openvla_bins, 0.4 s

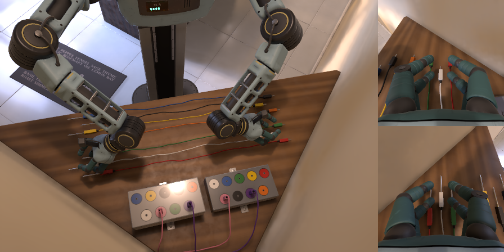R -318 106 857, -73 40 55, -19 -89 41, 26, tips 19 -21 131, 19 21 131, -19 21 131, -19 -21 131. L 279 8 933, 84 6 54, 21 89 -41, 25, tips 19 21 131, 19 -21 131, -19 -21 131, -19 21 131. Base. Camera 906, 5 -42 -91

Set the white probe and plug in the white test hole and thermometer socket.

125 131 132 129 127 129 59 128 128 128 128 128 128 128 128 128 128 128 128 131 130 134 128 128 128 57 128 128 128 128 128 128 128 128 128 128 128 128 128 128 128
